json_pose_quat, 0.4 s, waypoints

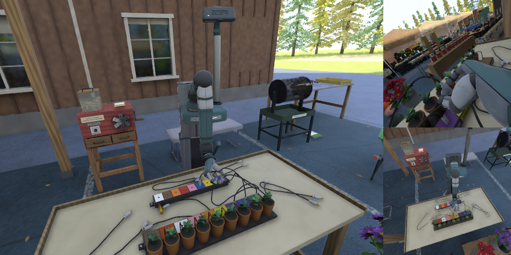R 640 24 164, 72 57 -40, 62 -78 0, 3, tips 18 33 107, 19 56 108, 6 46 62. Base. Camera 1317 -181 712, -93 10 -37, 13 99 -5
{"arm": {"position": [0.640, 0.024, 0.164], "rotation": [0.178, -0.791, -0.275, -0.516], "gripper": 0.003, "thumb": [0.018, 0.033, 0.107], "index": [0.019, 0.056, 0.108], "middle": [0.006, 0.046, 0.062]}, "base": [0.000, 0.000, 0.000]}

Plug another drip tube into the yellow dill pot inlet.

{"arm": {"position": [0.661, 0.020, 0.087], "rotation": [0.178, -0.791, -0.276, -0.515], "gripper": 0.000, "thumb": [0.019, 0.047, 0.100], "index": [0.022, 0.042, 0.098], "middle": [0.006, 0.046, 0.063]}}
